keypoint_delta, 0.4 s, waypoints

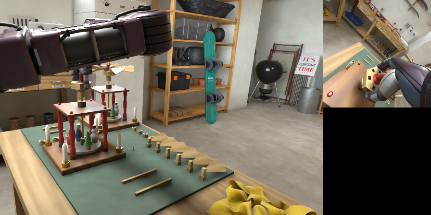R -262 155 808, 1 100 1, -65 0 76, 58, tips 13 5 104, 20 76 105, 5 75 105, -9 35 47, -18 35 43. Base. Camera 422, 1 26 96, 100 -6 0

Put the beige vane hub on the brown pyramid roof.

R500500500505501495495501506t500495500i500504500m500504500r500500500l500500500 B500500500
